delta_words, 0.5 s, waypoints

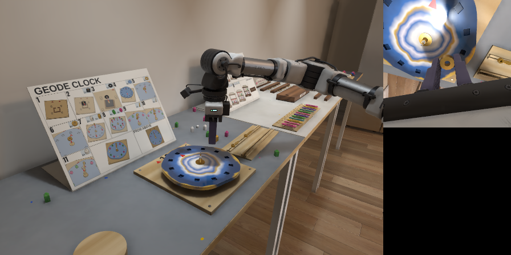R 67 317 686, 1 100 1, 8 -1 100, 24. Base. Camera 426, 1 38 92, 100 -1 0

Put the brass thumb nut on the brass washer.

R left 36 down 9 near 37 ccw 4 close 13 B500500500
